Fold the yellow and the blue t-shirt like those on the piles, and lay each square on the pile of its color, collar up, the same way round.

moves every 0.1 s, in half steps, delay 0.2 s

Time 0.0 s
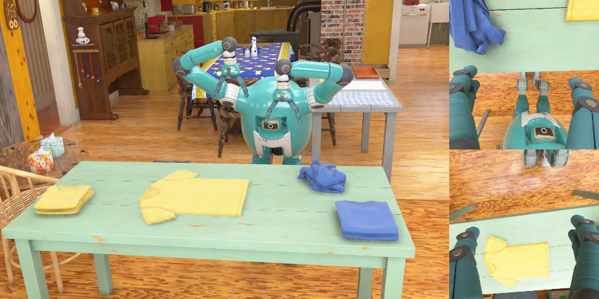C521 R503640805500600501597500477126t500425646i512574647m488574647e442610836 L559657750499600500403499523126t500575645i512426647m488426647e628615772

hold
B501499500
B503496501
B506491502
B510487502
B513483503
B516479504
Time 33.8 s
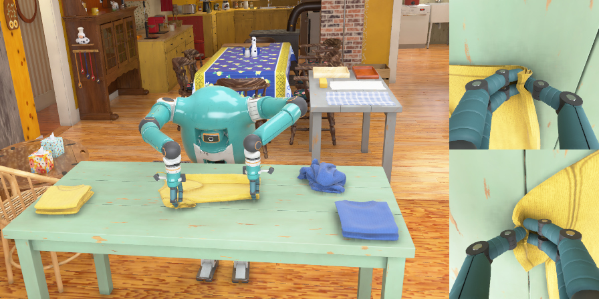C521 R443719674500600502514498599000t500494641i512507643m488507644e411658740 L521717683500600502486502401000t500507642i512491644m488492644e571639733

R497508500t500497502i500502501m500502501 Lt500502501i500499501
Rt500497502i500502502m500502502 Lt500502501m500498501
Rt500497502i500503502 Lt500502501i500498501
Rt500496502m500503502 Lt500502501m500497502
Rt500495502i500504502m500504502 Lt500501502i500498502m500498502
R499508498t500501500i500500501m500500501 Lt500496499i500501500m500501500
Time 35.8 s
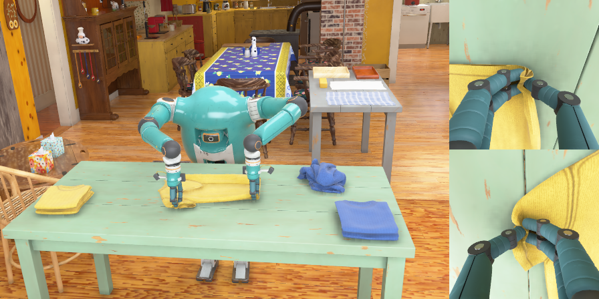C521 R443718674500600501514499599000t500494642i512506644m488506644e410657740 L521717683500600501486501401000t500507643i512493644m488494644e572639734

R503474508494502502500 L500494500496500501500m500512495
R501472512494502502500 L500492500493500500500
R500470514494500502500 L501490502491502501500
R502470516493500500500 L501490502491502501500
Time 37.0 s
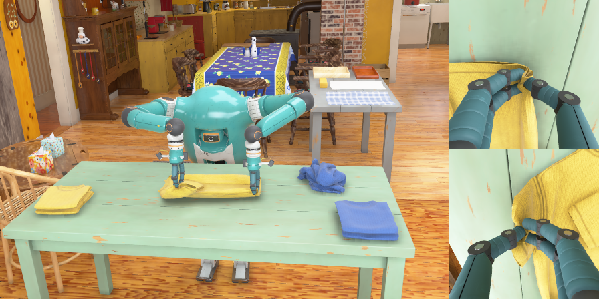C521 R445701685497599483515517597000t500494642i512506644m488506644e392646746 L521711685498598482485482403000t500507643i512493644m488494644e579635740

R505484538490500503500 L502494513490500503500
R508490539491500501500 L502496513487500502500
R508494539493500500500 L502498513487500502500
R507500537493500500500 L502500513490500503500
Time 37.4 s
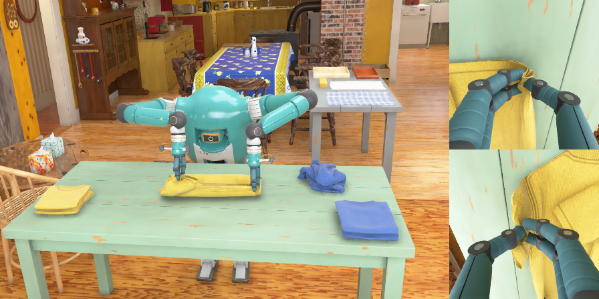C521 R446697694496597475515525596000t500494642i512506644m488506644e386642749 L522710688496596473486473405000t500507643i512493644m488494644e584634743

R507504537494500502500 L502502513490500503500
R505510538494500502500 L504502512488500501500
R506512540496500501500e489494508 L503502510488500501500
R508514539496500501500 L501504512490500503500
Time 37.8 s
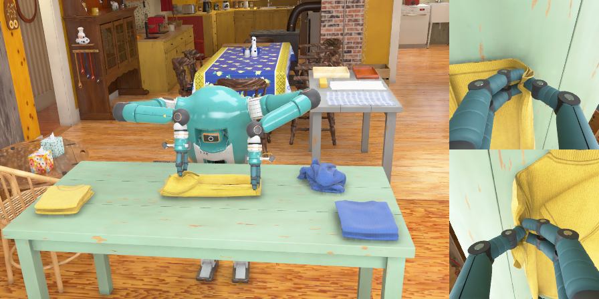C521 R447697702495595470514531594000t500494642i512506644m488506644e382641751 L522709691495593464486464408000t500507643i512493644m488494644e588634746

R507514537494500502500 L502504513490500503500
R505518535496500501500 L502506513490500503500
R506518533496500501500 L504506512491500501500
R506520530496500501500 L503506510490500500500
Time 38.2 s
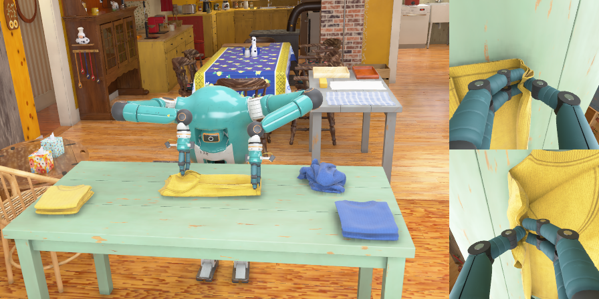C521 R448700711494594465514535593000t500494642i512506644m488506644e380641752 L522710693493590456487456411000t500507643i512493644m488494644e591635749

R505522528496500501500 L503506510490500500500
R505526524 L503506510491500501500
R503528522498500501500 L503508510492500503500
R504526519 L500510510494500502500
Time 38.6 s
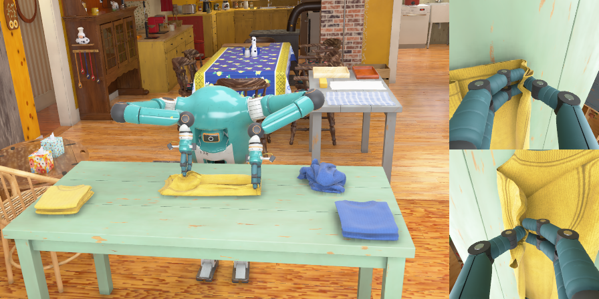C521 R449705717494592462514538591000t500494642i512506644m488506644e380643752 L523711696493586450487449415000t500507643i512493644m488494644e593636750

R503526515497500500500 L500508507494500502500
R501524512 L500506507494500502500
R501518509 L502506506496500501500
R502514506 L501506504497500500500
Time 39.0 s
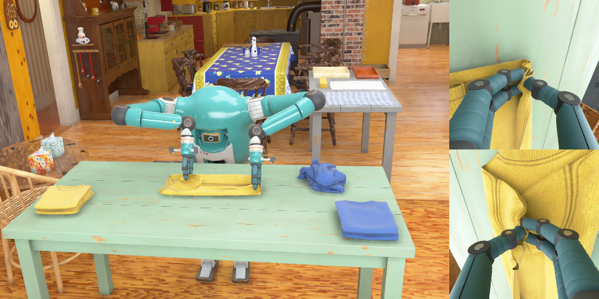C521 R450710721494592460514540591000t500494642i512506644m488506644e380646752 L523713697491583445488444418000t500507643i512493644m488494644e594638752

R501510504498500501500 L501504502
R500506503
hold
hold
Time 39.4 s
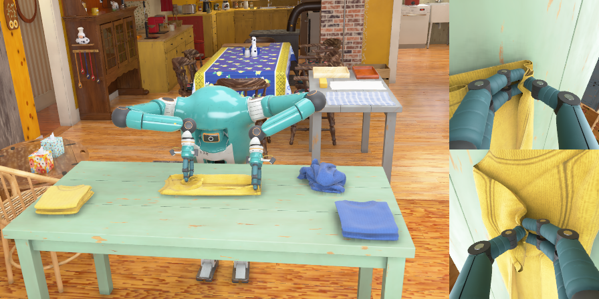C521 R450713722494591460514541590000t500494642i512506644m488506644e380648751 L523714698492582444488443419000t500507643i512493644m488494644e595639752

hold
R501498502t500514493i500489495m500489495 L501498502t500485492i500511495m500511495
R500496503t500505498i500497499m500497499 L500496503t500495497i500503499m500503499
R501496504t500493502i500507502m500506502 L501496504t500506502i500494502m500494502
R501496504t500490503i500509502m500509502 L501496504t500509502i500492502m500491502
R501496504t500485503i500514502m500513502 L501496504t500514502i500488502m500487502
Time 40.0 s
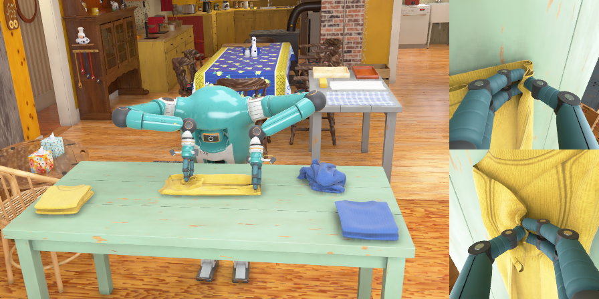C521 R450713723494591460514541590000t500494643i512506645m488506645e380647751 L523713698492582444488443419000t500507643i512493644m488494644e595638752

R501496504t500492502i500507501m500507501 Lt500508501i500493501m500492501
R501496504t500493500i500507500m500507500 L500498503t500507501i500493501m500493501
Rt500497500i500503500 L501496504m500496500
R501496502t500495500i500505500m500506500 L501496504t500505500i500495500m500495500
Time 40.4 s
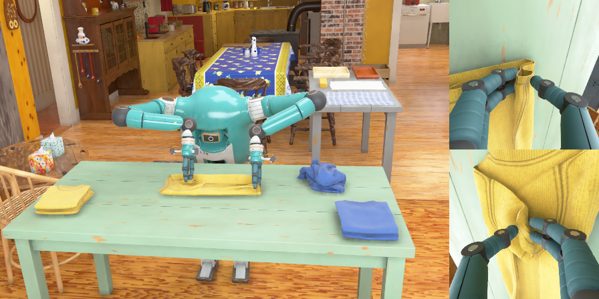C521 R450712724494591460514541590018t500482646i512517647m488517647e380647751 L523713699492582444488443419019t500519645i512483646m488483646e595638753

R502496503m500504500 L501496504e500494503
R501496504e501490502 L500496503e500492503
R500496503 L500496503e498498501
Le501498502
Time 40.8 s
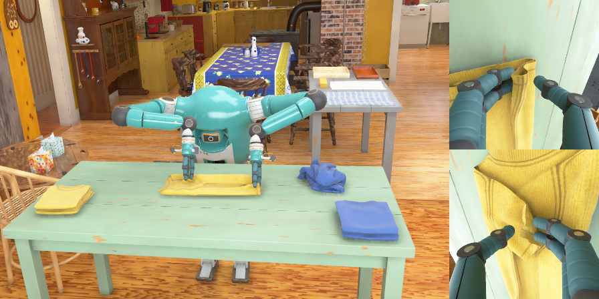C521 R450711724494591460514541590027t500477646i512521647m488522647e380647751 L524712700492582444488443419028t500523646i512478647m488478647e596638753

hold
R500500500
hold
hold
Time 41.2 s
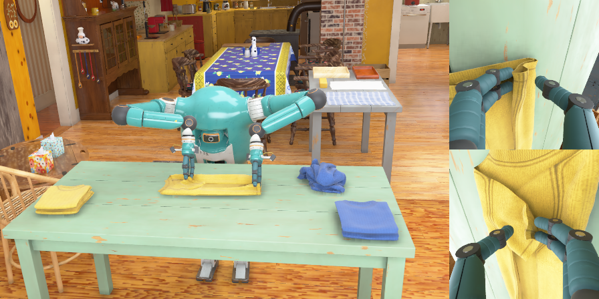C521 R450711725494591460514541590029t500476646i512523647m488523647e381645751 L524711701492582444488443419030t500524645i512477647m488477647e596637754

R501496502 L500496503
R500490503502500499500t500499500i500501500m500501500 L501490504i500499500m500499500
R501484504504500499500 L502484506502500499500
R501480504t500498500i500502500m500502500 L501482509504500499500t500501500i500498500
R501474504504500499500m500501500 L503478510506500498500m500499500
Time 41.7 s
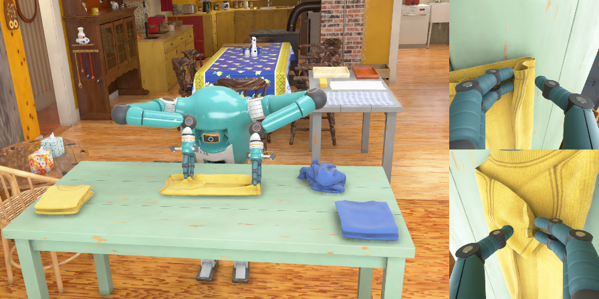C521 R450709725494592461514540591030t500476646i512523647m488523647e380645752 L524710701492582444488443419030t500524645i512477647m488477647e596637754

R500472507506500498500t500498500i500502500m500502500 L503474510506500498500t500502500i500498500m500498500
R500472507506500498500 L501472509507500500500
R501472509506502498500 L499474506509502499500t500502500
R498478511507514495500i500501500 L491478501510514493500
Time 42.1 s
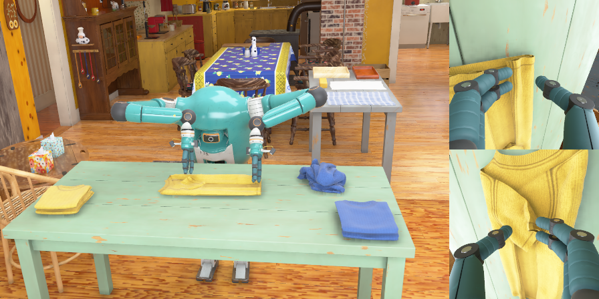C521 R451704727495593464514536592034t500474646i512525647m488525647e380642753 L524705704492585447487447416033t500526645i512475647m488475647e597635756

R493484510507526493500t500499500m500501500 L479480498511526487500i500499500m500499500
R486486512507530490500 L465484495511530487500
R482488515507532490500i500501500 L451486493511530487500t500501500i500499500e455476464
R477488516506532491500 L438484492510530486500e442472456
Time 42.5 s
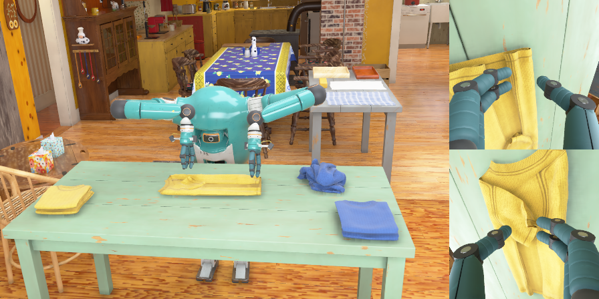C521 R450699729494595470528531591036t500473646i512526647m488526647e379639754 L521700704491589455473455415036t500527646i512474647m488474647e595633756

R474490516506532491500t500499500i500501500m500501500 L428484492510530486500i500499500m500499500e431474451
R473492517509530491500 L421488492511528487500e424478451
R473492517509530491500i500501500 L415490491511530487500t500501500i500499500
R472492515507530490500 L414490492510530486500
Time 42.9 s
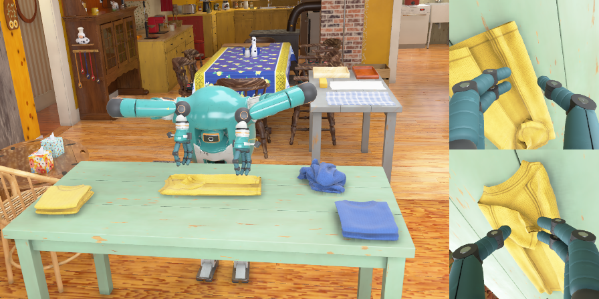C521 R444696733494597476551524583037t500472646i512527647m488527647e375638757 L507697703492593464450465421037t500528646i512473647m488473647e583627746

R473494514506532491500t500499500i500501500m500501500 L415492494510530486500i500499500m500499500
R478496513506532491500 L417494497511530487500
R481498511506530491500 L423496498509530489500
R484498509507530493500e487494516 L427498500507530490500e423498481
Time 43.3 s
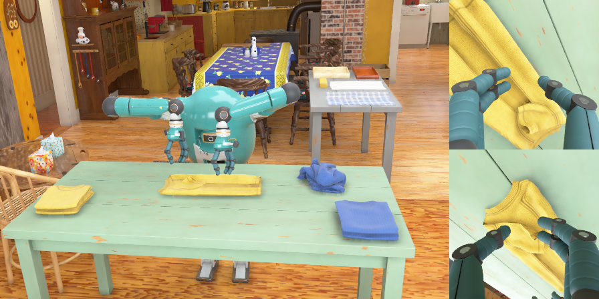C521 R438695736496598482571515569039t500471646i512527647m488527647e368638762 L488695701495596474429478433039t500529646i512473647m488473647e564624736

R489500508507528495500e491492511 L433502503507528493500
R491502509505528497500 L436502503507528495500
R493504507505528497500 L436504503508528497500
R492506506505528497500 L436506503507528495500
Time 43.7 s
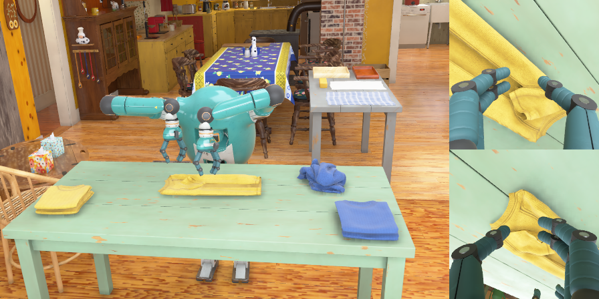C521 R435695738498599488585509552040t500471646i512528647m488528647e365637766 L472695702497598481415487449039t500529646i512472647m488472647e547625731

R490508507505530497500 L436508503507528495500
R492510506505530497500 L436510503506528498500
R493512505505528497500 L437512505506528498500
R493514505503528498500 L437512505507528495500
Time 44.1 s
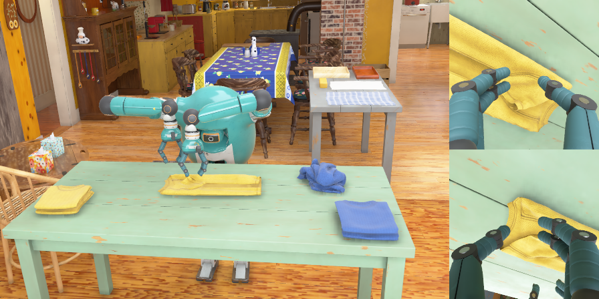C521 R433696740498600492595505531040t500471646i512528647m488528647e364638767 L457696703497599488405493469039t500529646i512472647m488472647e533628729

R493514505503528498500 L436514506507528495500
R495516506505526497500 L436516506505528497500
R496518505505526497500 L440518506505528497500
R497516502503524498500 L447516505505524497500
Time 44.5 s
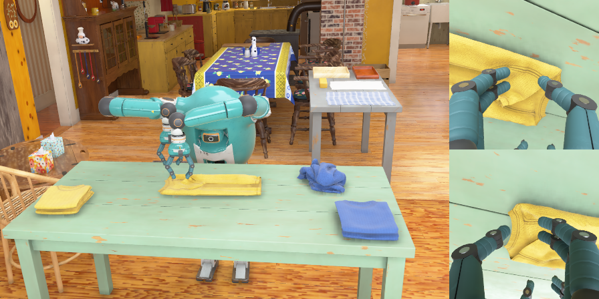C521 R432699741498600496599502510040t500471646i512528647m488528647e363639768 L443699704498600494401497490039t500529646i512472647m488472647e518634729

R497516502503522498500e500498503 L453516506506520498500
R498514501503518498500e500496503 L460514506504518499500
R500510500502514499500e502502499 L468510503502514499500
R500508500502510499500 L477508502502510499500
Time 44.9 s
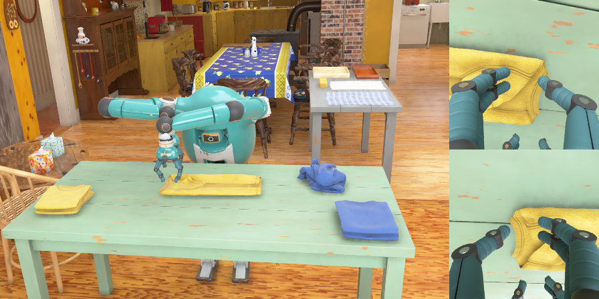C521 R431703742500600499600500492040t500471646i512528647m488528647e362640768 L432703705499600499400499507039t500529646i512472647m488472647e504640732

R500506500502508499500 L484506502502508499500
L491504501
hold
hold
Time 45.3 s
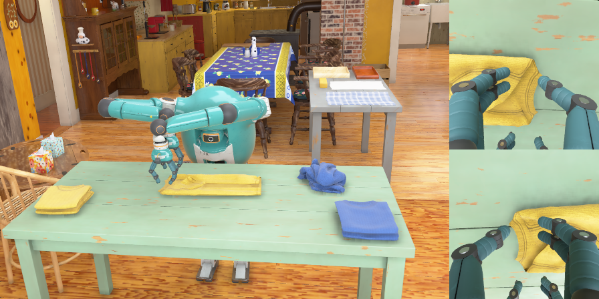C521 R431704742500600500599500485040t500471646i512528647m488528647e362641768 L427705706500600500401500515039t500529646i512472647m488472647e496644735

R500514500 L500512500499500498500
R499528498499500496500t500501500i500499500m500499500 L500524500498500497500t500499500i500501500m500501500
R496534498 L500530500499500496500
R496534498499498496500t500502500 L500530500499500496500
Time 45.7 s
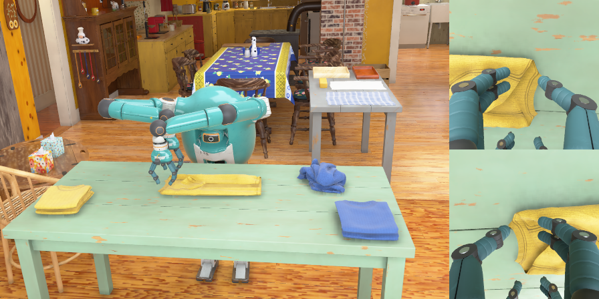C521 R432707742501600500599499485040t500471646i512528647m488528647e362641768 L427707706501600499401501515039t500529646i512472647m488472647e496644735

R498534497498498497500t500501500 L500530500499500496500
R499530498498500497500 L499526498
R499518498 L500516500
hold
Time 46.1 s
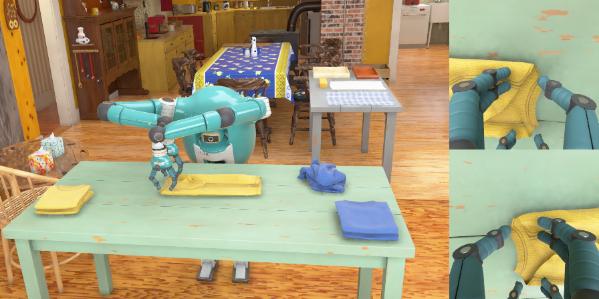C521 R431714741504600499599496485037t500473646i512527647m488527647e360645769 L427713706504600499401504515038t500528646i512473647m488473647e493648736

hold
hold
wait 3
R500504500 L500504500
R500506500 L500508500
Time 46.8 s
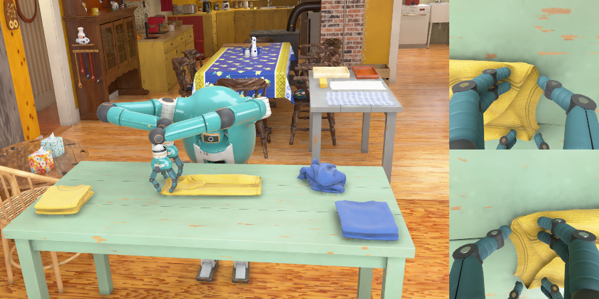C521 R431715741505600499599495485037t500472646i512527647m488527647e359647769 L427714706504600499401504515038t500528646i512473647m488473647e493649735

R501506502 L500510500
R501506502 L500508500
R500506500 L500506500
R500506500 L500506500
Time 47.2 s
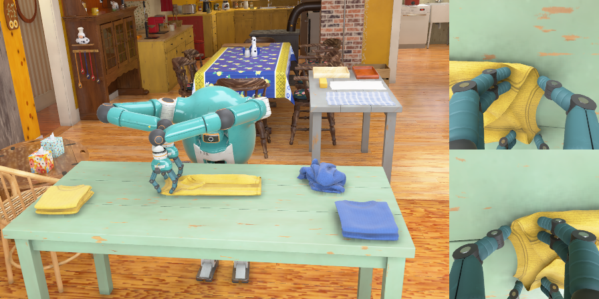C521 R431717741505600499599495485037t500472646i512527647m488527647e359647769 L427716706504600499401504515038t500528646i512473647m488473647e493650735

R500506500 L500508500
hold
R499504498 L500508500
R499506498t500504499i500498500m500498500 Lt500496499i500503499m500503499
Rt500509498i500494499m500494499 Lt500490497i500508498m500508498
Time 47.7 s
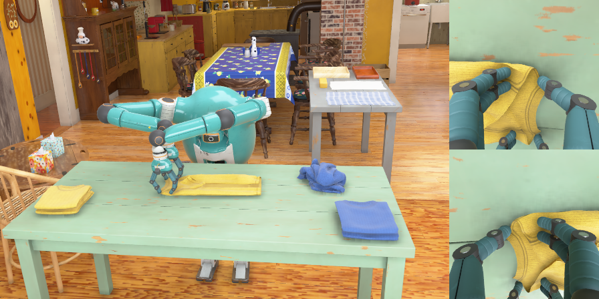C521 R431717741505600499599495485037t500472646i512526647m488526647e359648769 L427716706504600499401505515037t500528646i512473647m488473647e493650735

Rt500513496i500491498m500491498 Lt500483495i500512497m500513497
Rt500511497i500491498m500491498 Lt500484495i500512497m500513497
Rt500511497i500490498m500490498 L498506501500500500500t500485495i500513497m500513497
R498506501t500505499i500494499m500494499 Lt500494499i500508499m500508499
Rt500501500i500497500m500498500 L500504500t500500502i500503501m500503501
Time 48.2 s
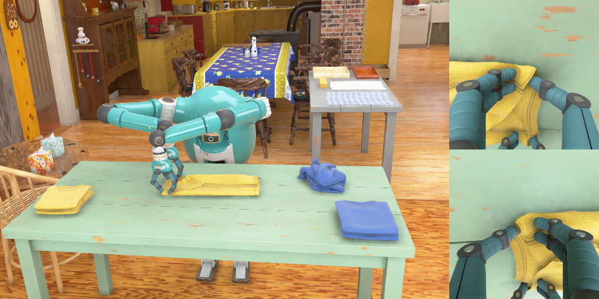C521 R431718741505600499599495485019t500484643i512520645m488520645e359648768 L428717706505600499401505515014t500514641i512483644m488483644e493650735

Rt500498502i500499501m500500501 L499506498t500504503i500499502m500499502
Rt500497502i500501501m500501501 Lt500504503
R498506501t500497502i500501502m500502502 L500508500t500504502i500498502m500498502
Rt500497501i500502501m500502501 Lt500503502i500497502m500498502
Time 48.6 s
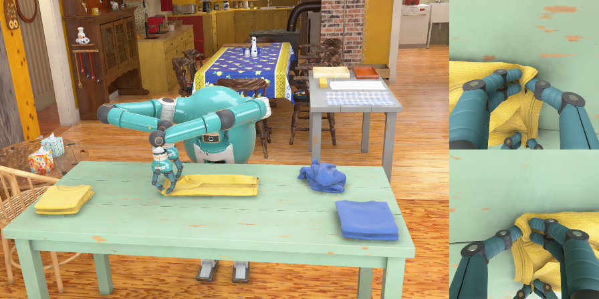C521 R431718741505600499599495485011t500487642i512515644m488515644e359648768 L427717706505600498401505515004t500510642i512489644m488489644e493651735

Rt500496501i500503501m500503501 Lt500506502i500495502m500495502
Rt500495501i500504501m500504501 Lt500508502i500492502m500492502
Rt500495501i500504502m500505502 L500508500t500509502i500491502m500491502
Rt500496501i500505502m500505502 L500508500t500508502i500491502m500491502
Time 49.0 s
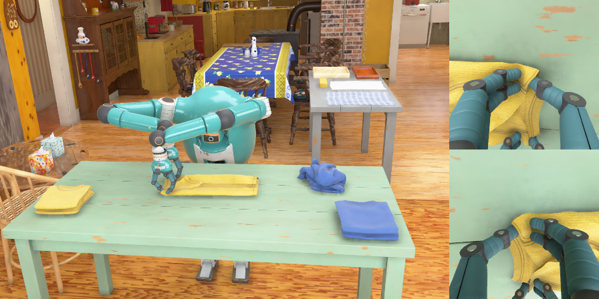C521 R431718741505600498599495485016t500483644i512516645m488516645e359648768 L427717706505600498401505515009t500514644i512488644m488488644e493650735

Rt500496501i500505502m500506502 Lt500507502i500492502m500492502
Rt500501500i500502501m500502501 L500508500t500503502i500496502m500496502
R500506500t500507498i500498500m500497500 Lt500497499i500502500m500501500
Rt500512496i500494498m500493498 Lt500491498i500507499m500507499
Rt500513495i500492498m500491497 Lt500488495i500510497m500510497
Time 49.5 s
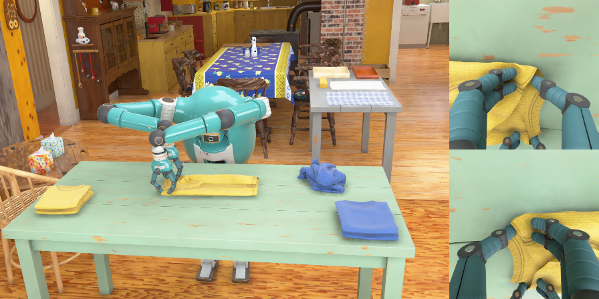C521 R431718741505600499599495485020t500480645i512517645m488517645e359648768 L427717706504600498401505515020t500519645i512482646m488481645e493650735

Rt500515494i500488497m500488496 L500506500t500483493i500513496m500513496
Rt500510496 Li500511497m500511497
Rt500506498i500493498m500495499 L498506501t500495499i500505499m500505499
R497506500t500502501i500497500m500498501 Lt500500501i500502500m500502500
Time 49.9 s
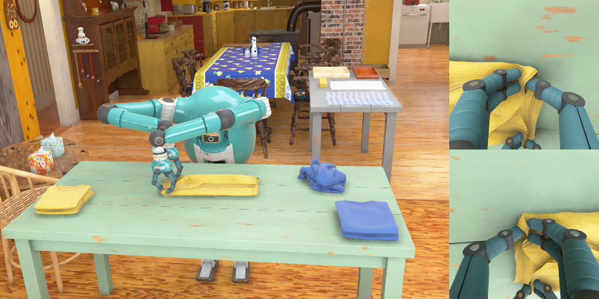C521 R431718741505600499599495485002t500492641i512511644m488510643e360648768 L428717705505600498401505515001t500508641i512490644m488490643e493650735

Rt500499501i500499500m500500501 L498508501t500502502i500500501m500501501
Rt500498502i500500501m500501501 Lt500503502i500499501m500499501
Rt500498501i500501501m500502501 Lt500504502i500498501
Rt500497502i500501502m500503502 Li500498502m500498502
Lt500503502i500498502
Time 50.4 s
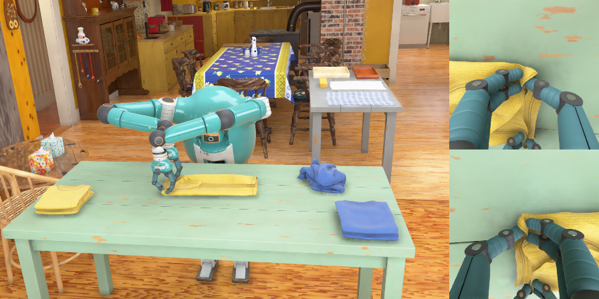C521 R431718741505600499599495485002t500491643i512511644m488509644e359648768 L427717706505600498401505515001t500509643i512491644m488490644e493650735

Rt500497501i500502502m500503502 Lt500503502i500497502m500497502
Rt500500501m500502501 Lt500501501i500498501m500498501
R498506501t500506498i500498500m500498500 L500508500t500494498i500503499m500503499
Rt500512495i500494498m500494498 Lt500488495i500507498m500507498
Ri500493498m500493498 Lt500490496
